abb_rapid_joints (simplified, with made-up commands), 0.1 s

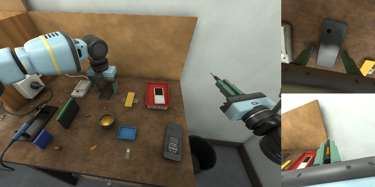R joints 92 67 -72 132 -21 -43 -86, 580 -217 145, 94 34 0, 34 -94 -1, 12. L joints 127 33 -96 75 93 -85 42, 631 227 12, -1 0 -100, 1 -100 0, 76. Torso joints 267. Base. Head 8 45. Camera 236 11 410, 70 10 -71, 14 -99 0
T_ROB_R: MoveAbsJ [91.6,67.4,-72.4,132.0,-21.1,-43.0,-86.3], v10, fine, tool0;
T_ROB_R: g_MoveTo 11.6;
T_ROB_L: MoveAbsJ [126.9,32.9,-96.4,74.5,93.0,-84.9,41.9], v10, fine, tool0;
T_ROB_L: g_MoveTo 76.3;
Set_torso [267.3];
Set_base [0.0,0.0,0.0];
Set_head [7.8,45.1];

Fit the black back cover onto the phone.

T_ROB_R: MoveAbsJ [91.5,67.5,-72.4,132.0,-21.1,-42.9,-86.3], v10, fine, tool0;
T_ROB_R: g_MoveTo 0.0;
T_ROB_L: MoveAbsJ [126.9,33.2,-96.4,75.2,92.6,-84.6,42.4], v30, fine, tool0;
T_ROB_L: g_MoveTo 36.3;
